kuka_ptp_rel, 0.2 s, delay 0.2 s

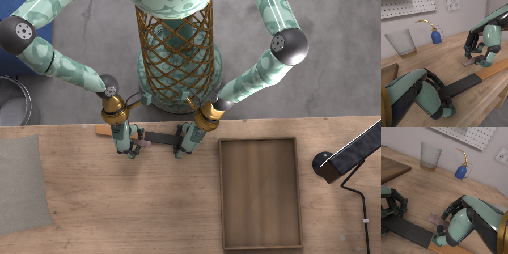R joints 122 30 37 120 37 42 -35, 446 -92 33, 12 39 -91, 96 -28 0, 9, tips 14 19 90, 16 44 92, 6 37 56. L joints 113 16 34 106 1 20 -11, 431 -1 -1, -9 -51 -86, -99 17 1, 12, tips 14 -22 91, 14 -55 92, 6 -38 52. Torso joints 681. Camera 566 38 1087, -16 0 -99, 3 100 0

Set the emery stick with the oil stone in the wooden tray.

R: PTP_REL {A1 -2.87, A2 0.36, A3 0.31, A4 0.26, A5 -3.96, A6 0.64, A7 0.76}
R: GRIP(5.7)
R: SET_middle({middle_x 0.0, middle_y 0.0, middle_z 1.1})
L: GRIP(0.0)
